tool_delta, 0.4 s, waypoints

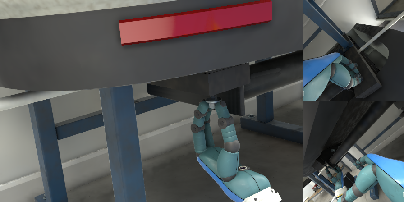R 293 265 643, -86 0 -50, -50 0 86, 96, tips 15 -12 123, 21 106 124, 4 106 125. L 72 191 608, -1 -100 0, 54 0 -84, 11, tips 16 -34 124, 24 -60 125, 6 -60 125. Base. Camera 363, -3 27 96, 99 11 0

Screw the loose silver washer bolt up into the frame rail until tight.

R500500500i500500501 L501499500500499502489t503476490i499510496m499511494 B500500500
